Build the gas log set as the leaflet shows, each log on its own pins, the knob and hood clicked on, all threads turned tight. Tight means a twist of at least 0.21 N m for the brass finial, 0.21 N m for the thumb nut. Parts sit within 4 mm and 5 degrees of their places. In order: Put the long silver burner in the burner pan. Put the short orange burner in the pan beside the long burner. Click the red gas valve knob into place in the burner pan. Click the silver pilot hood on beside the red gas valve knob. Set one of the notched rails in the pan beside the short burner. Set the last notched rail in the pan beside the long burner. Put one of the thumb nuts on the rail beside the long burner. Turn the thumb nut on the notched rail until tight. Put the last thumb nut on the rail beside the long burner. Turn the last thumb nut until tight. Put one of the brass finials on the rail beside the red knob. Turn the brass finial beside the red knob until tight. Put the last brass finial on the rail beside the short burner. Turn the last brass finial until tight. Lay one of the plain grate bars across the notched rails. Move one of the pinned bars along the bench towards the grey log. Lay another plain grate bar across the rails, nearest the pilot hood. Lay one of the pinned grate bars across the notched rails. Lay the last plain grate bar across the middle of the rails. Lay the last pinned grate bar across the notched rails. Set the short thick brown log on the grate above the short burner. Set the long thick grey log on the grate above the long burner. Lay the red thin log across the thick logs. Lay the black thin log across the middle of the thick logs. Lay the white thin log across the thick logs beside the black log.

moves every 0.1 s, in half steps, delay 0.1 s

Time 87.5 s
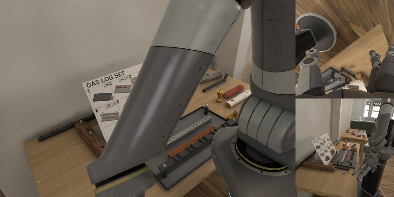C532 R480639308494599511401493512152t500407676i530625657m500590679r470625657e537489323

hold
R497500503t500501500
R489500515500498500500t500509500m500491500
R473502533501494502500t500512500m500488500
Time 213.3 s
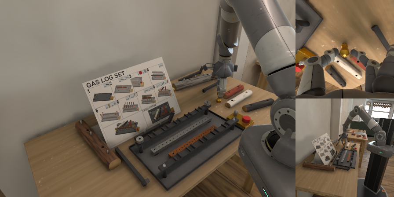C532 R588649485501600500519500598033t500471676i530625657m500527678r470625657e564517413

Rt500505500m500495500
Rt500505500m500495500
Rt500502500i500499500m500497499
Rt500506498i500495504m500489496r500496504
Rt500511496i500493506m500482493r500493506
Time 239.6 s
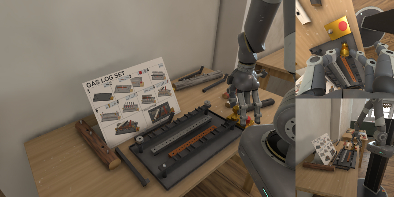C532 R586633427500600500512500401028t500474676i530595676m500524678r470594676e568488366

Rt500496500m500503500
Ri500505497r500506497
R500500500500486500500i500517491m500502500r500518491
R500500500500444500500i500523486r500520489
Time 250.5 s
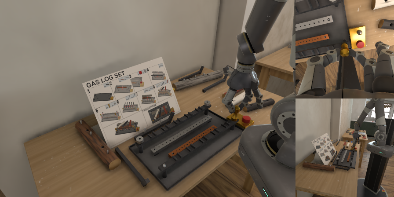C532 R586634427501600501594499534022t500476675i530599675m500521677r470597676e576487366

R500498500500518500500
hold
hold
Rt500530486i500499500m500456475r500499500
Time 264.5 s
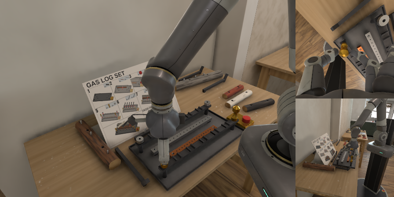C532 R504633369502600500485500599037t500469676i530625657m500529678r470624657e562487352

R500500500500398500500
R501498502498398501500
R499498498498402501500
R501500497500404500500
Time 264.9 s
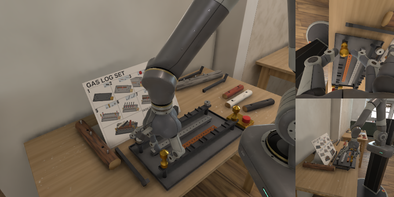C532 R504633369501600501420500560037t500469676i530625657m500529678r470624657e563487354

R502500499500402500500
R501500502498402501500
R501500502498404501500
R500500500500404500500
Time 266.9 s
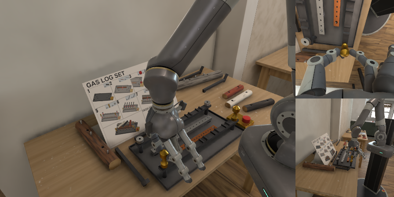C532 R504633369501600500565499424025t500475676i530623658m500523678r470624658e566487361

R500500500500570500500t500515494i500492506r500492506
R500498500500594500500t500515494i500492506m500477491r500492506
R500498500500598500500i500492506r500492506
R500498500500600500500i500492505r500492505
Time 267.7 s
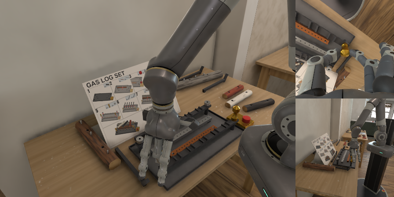C532 R504633369500600500450500414023t500476675i530606671m500523677r470605671e565487357

R498498501500600500500i500493504r500496502
R498498501500598500500
R499498503500598500500
R499498503502598499500i500499500r500498500
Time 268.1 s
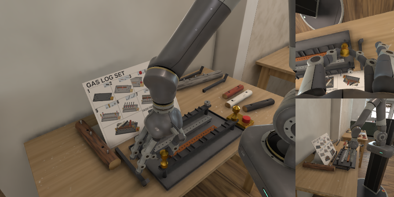C532 R504633368500600499402500483023t500476676i530597676m500522677r470599675e564487355

R499498503502596499500
R499498503500596500500i500499500r500497501
R499500503500596500500
R501500502500596500500
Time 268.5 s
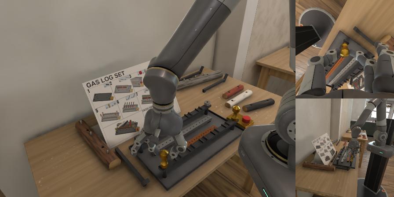C532 R504633368500600500416500555023t500476676i530596676m500522677r470596675e564487353

R501498502500596500500e502498499
R501498502502596499500
R501500502502596499500
R501500502500594500500
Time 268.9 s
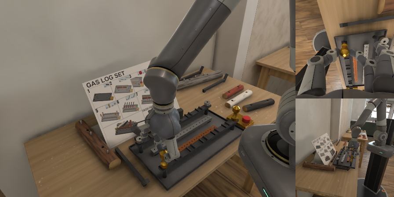C532 R504633369500600500476500597023t500476676i530596676m500522677r470595676e563486352

R501498502500594500500
R501500502500596500500
R501500502500596500500
R501498502500596500500
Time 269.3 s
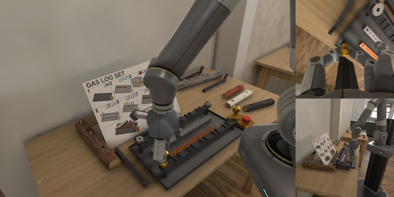C532 R504633369500600500548500588023t500475676i530596676m500522677r470595676e563486351

R501500502500596500500t500514495i500499500m500480493r500499500
R500500500500596500500t500507498m500491497
R500500500502596499500t500499500i500501500m500501500r500501500
R500500500501580497500t500498500i500501500m500501500r500501500
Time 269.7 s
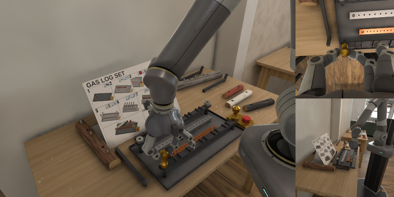C532 R504633369500600500595500532024t500475676i530595676m500523678r470594676e562486349

R502500499500542500500t500497500m500502500
Rt500496500m500503500
R500500500500500500500t500495500i500510494m500505500r500511494
R500500500i500517490m500504500r500517491
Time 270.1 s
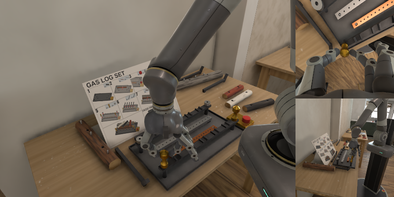C532 R504633369500600501600500504031t500472676i530596676m500526678r470596676e562486349

Ri500519488r500522486
R500500500500484500500i500518488r500516489
R500500500500444500500r500512491
R500500500500414500500i500508493r500507494
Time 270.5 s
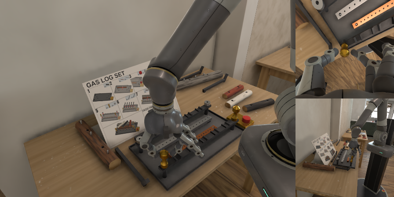C532 R504633369500600501599500516037t500469676i530618662m500529678r470618662e562486349

R501500502500404500500i500504496r500504496
R500500500500402500500i500503497r500503498
R500500500500402500500e505500513
R500498500500404500500
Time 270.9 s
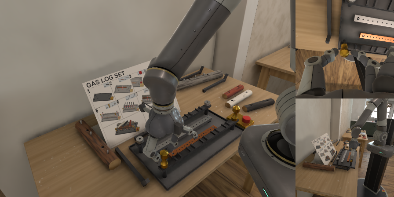C532 R504633369500600501562499579037t500468676i530624657m500529678r470624657e563486351

R501498502498404501500
R500500500498402501500
R500500500500402500500
R500500500500402500500
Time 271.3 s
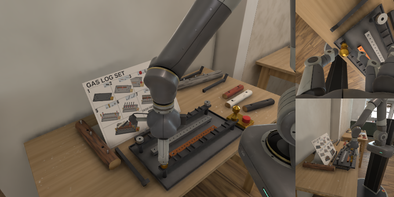C532 R504633369499600500491500600037t500468676i530624657m500529678r470625657e564486352

R500500500500404500500
R498500501500404500500
R500500500500402500500
R500500500500402500500
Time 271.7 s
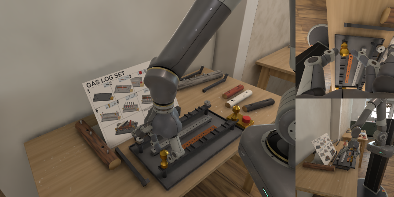C532 R504633369499600500425499566037t500468676i530624657m500529678r470625657e564486354

R499500498500404500500
R500500500500404500500
R500498500500402500500
R500498500500402500500
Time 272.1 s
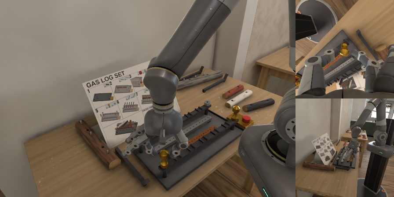C532 R504633369499600500400499496037t500468676i530624657m500529678r470625657e564486355

R500500500500404500500
R500500500500404500500e504502516
R500500500500402500500
R501500502500402500500
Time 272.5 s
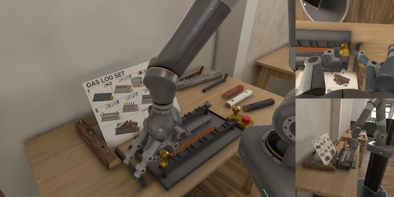C532 R504633369500600500430500428037t500468676i530624657m500529678r470625657e565487357

R500500500500400500500
R500500500500400500500
R502500499500398500500
R502500499500398500500t500506500m500495500
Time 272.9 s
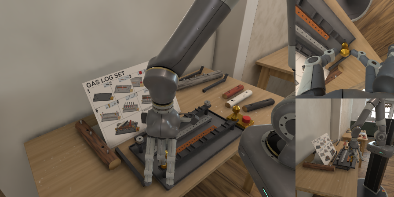C532 R504633369500600500501500400037t500468676i530624657m500529678r470625657e566487359

R500500500500398500500
R500500500500406500500t500506500m500495500
R500500500500444500500t500506500m500495500
R500500500500482500500t500506500m500495500
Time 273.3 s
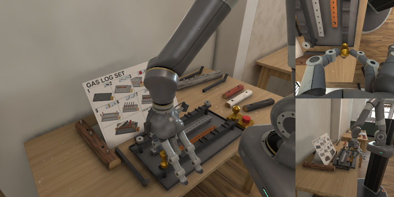C532 R504633369500600500567500426028t500474676i530624657m500525678r470625657e566487362

R500500500t500503499m500495499r500499501
Rt500508497i500496503m500486495r500494505
R500500500500508500500t500514494i500493505m500478491r500493506
R500500500500544500500t500515494i500492506m500477490r500492506
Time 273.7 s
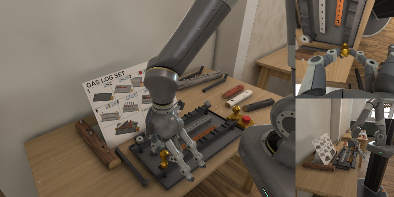C532 R504633369500600500569500428024t500476676i530622658m500523678r470622659e566487362

R500500500500582500500t500516494i500492506m500476490r500492506
R500500500500600500500i500493505r500492506
R500498500500602500500i500492505m500476491r500492505
R500498500500602500500i500492505r500492505
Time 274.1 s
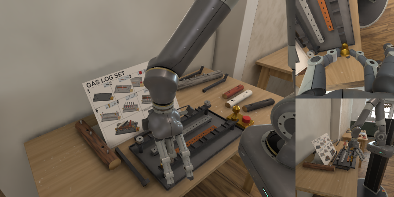C532 R504633369500600500514500401023t500476676i530613665m500523678r470612667e565487359

R498500501500602500500i500494504r500492505
R497500499500600500500i500495503r500492505
R498498501500598500500i500495503r500492505
R498498501500598500500i500494503r500492504
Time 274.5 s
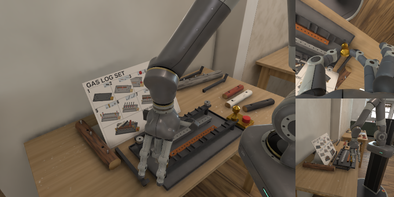C532 R504633369500600499440499420023t500476676i530605670m500523678r470603673e565487356

R498500501500598500500
R498500501500596500500i500496503
R496498502500596500500i500497502r500497501
R496498502500598500500i500496502
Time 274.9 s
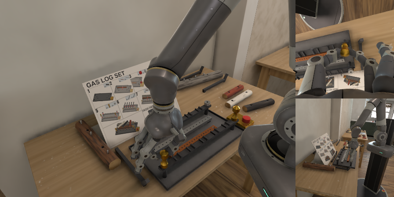C532 R504633369500600499401499483023t500476676i530600673m500523678r470596676e564486355

R499500503500598500500i500495503
R499500503500596500500
R499500503502596499500e500500500
R499500503502598499500
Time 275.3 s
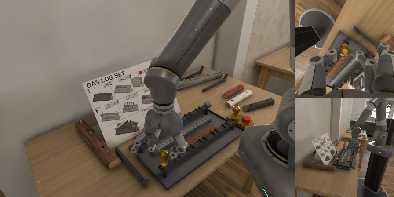C532 R504633368499600500412500548023t500476676i530596676m500522678r470594676e564486353

R499500503500598500500
R499500503500598500500
R499498503500596500500
R499500503500596500500
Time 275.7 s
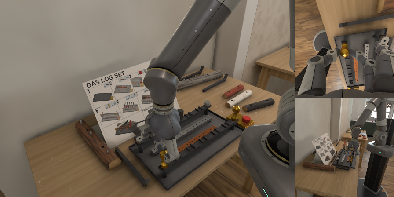C532 R504633369500600500478500598023t500476676i530595676m500522678r470594676e563486352

R501500502500598500500
R501498502500598500500
R501500502502598499500
R501500502502598499500
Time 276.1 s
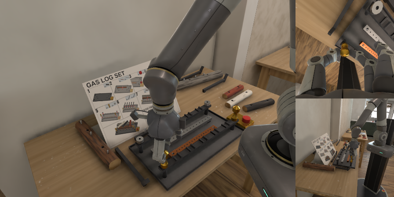C532 R504633369500600500551500586023t500476676i530595676m500522678r470594676e563486351

R501500502500596500500t500513495m500481493
R501500502500596500500t500505499m500493498
R501500502500596500500t500499500m500501500
R501500502500568500500t500498500m500502500
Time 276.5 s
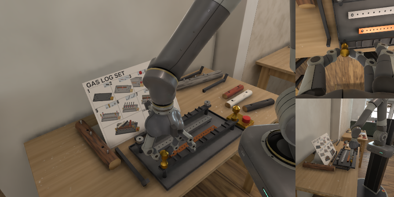C532 R504633369500600500593500537024t500475676i530595676m500522678r470594676e562486350

R501500502500526500500t500497500m500503500
Rt500496500m500503500
R500500500500500500500t500495500i500513493m500504500r500514493
Ri500519489r500517491
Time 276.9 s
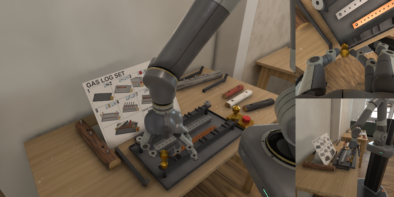C532 R504633369500600500600500507031t500472676i530595676m500526678r470594676e562486349

R499500498500498500500i500520488r500517490
R499500498500470500500i500517488r500516489
R500500500500430500500i500512491r500514490
R501500502500408500500i500508493r500511492
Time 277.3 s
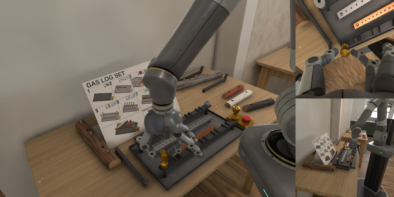C532 R504633369500600500597500524037t500468676i530618662m500529678r470616664e562486350

R500500500500402500500
R500500500500402500500i500502498r500502498
R500500500500404500500
R500500500500404500500r500502498e505500511
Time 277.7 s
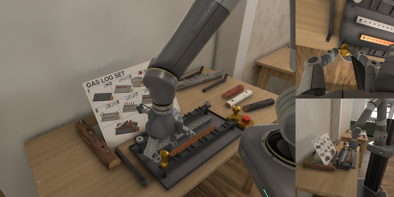C532 R504633369500600501555499584037t500468676i530624657m500529678r470623659e562486351

R500498500500402500500r500503497
R500498500500402500500
R499500498500404500500
R502500499500404500500r500504496
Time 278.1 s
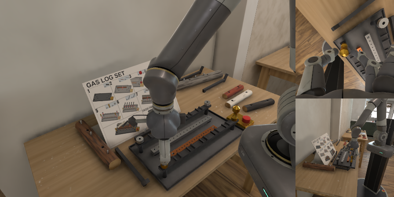C532 R504633369499600501482499598037t500468676i530625657m500529678r470622659e563486352

R502500499500404500500
R500500500500404500500
R498500501500402500500
R498500501500402500500
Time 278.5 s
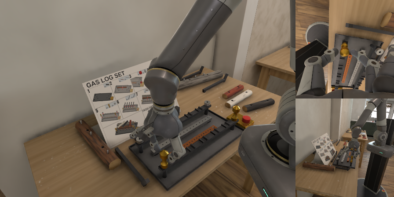C532 R504633369499600501420499559037t500468676i530625657m500529678r470622659e564486353

R500500500500404500500
R500500500499404498500
R500500500499404498500e502502516
R501500502498404501500
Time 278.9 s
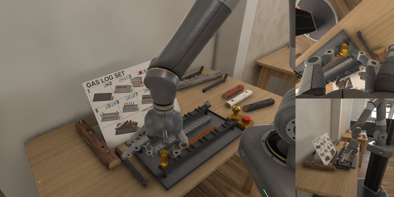C532 R504633369500600500401500488037t500468676i530625657m500529678r470622659e564487356

R503500501498402501500
R501500497500402500500
R499500498500404500500
R500500500500402500500
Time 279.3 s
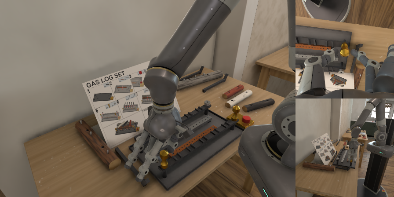C532 R504633368500600499436499423037t500468676i530625657m500529678r470622659e565487358

R501500502500400500500
R500500500500400500500
R500498500500398500500
R500498500500398500500t500506500m500495500r500503498
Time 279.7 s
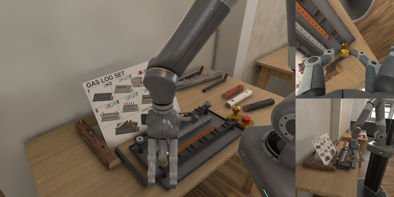C532 R504633368501600499509499400037t500468676i530625657m500529678r470622659e565487360

R500500500500400500500e504502520
R500500500500420500500t500506500m500495500
R501500502500460500500t500506500m500495500
Rt500506500m500495500
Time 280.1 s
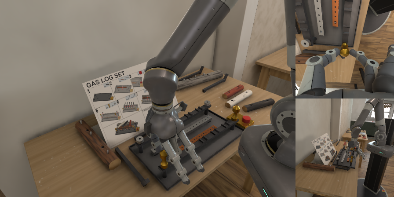C532 R504633369501600500568499427028t500474676i530625657m500524678r470624657e566488363

Rt500505498i500499501m500492497r500499501
Rt500510496i500494505m500484494r500493506
R500500500500520500500t500516493i500493506m500476489
R500500500500560500500i500492506m500477491r500492506
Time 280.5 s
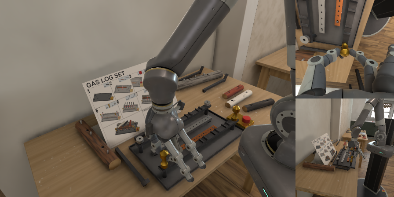C532 R504633369501600500567499426024t500475676i530622659m500523678r470621660e566488362

R500500500500592500500t500516494i500492506m500476490r500492506
R500498500500602500500i500492506m500476491r500492506
R499498498500602500500i500492505r500492505
R499500498500602500500i500492505r500492505
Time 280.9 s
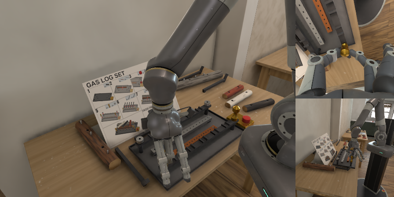C532 R504633369501600499505499400023t500476676i530612667m500522678r470612667e565487359

R499500498500600500500i500492505r500492505
R498498501500598500500i500492505r500492505
R498498501500598500500i500492505r500492505
R498500501500598500500i500492504r500493503
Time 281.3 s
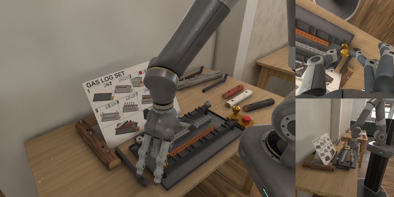C532 R504633369500600499434499425023t500476676i530603673m500522678r470602673e564487357

R498500501500596500500
R498498501502596499500
R498500501502596499500i500497501r500498501
R498500501500596500500
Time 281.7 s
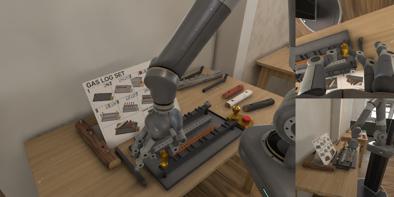C532 R504633369499600499402499482023t500476676i530596676m500522678r470596675e564487355

R498498501500596500500
R498500501500598500500
R498500501500598500500
R498500501500596500500
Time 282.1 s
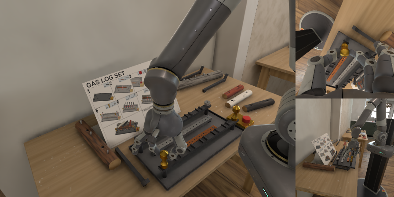C532 R504633369499600500421499562023t500476676i530594676m500522678r470595676e563486353

R498500501500596500500
R501498502500598500500
R501500502500598500500
R500500500502596499500
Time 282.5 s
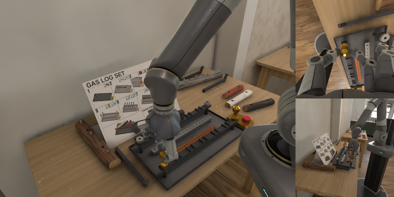C532 R504633369499600500485499599023t500476676i530594676m500522678r470595676e563486351

R500498500500596500500e498500501
R500500500500596500500
R501500502500598500500
R500500500500598500500
